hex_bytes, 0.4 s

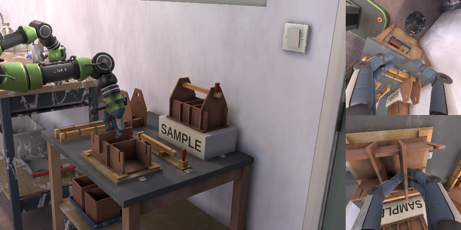R -177 450 1189, 1 97 25, -61 -19 77, 0, tips 0 -6 145, 12 10 147, -12 10 146. L -480 370 1634, 16 98 -7, 41 0 91, 40, tips 0 29 145, 12 -28 147, -12 -28 147. Base. Camera 553, 1 30 95, 100 -3 0

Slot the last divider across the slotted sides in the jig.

80C7EB87E800800800FFF800800800800800800800800800800800800800800800AF5800800800800800800800800800800800800
